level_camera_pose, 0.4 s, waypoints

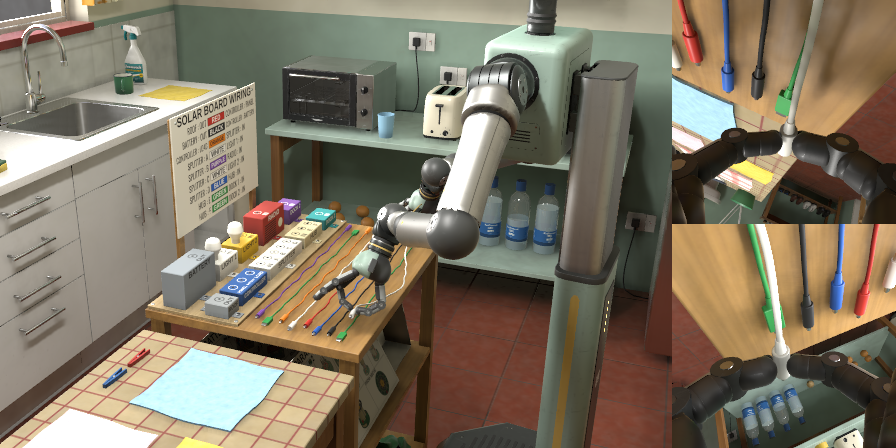R 244 891 2181, -11 88 47, -84 -33 42, 6, tips 0 -14 128, 23 90 140, 0 10 131, -23 88 140. L 43 893 1670, -41 83 -38, 91 34 -24, 6, tips 0 15 129, 23 -88 140, 0 -9 131, -23 -87 140. Base. Camera 947, 0 37 93, 100 -1 0
R561723795489588547416467542006t500500500i500500500m500500500r500500500 L511723667459583462591534476006t500500500i500500500m500500500r500500500 B500500500

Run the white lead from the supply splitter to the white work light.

R547718788471588538428454552000t500506497i500493504m500490495r500491504 L504718671451583473586550497000t500493496i500509504m500510495r500508504
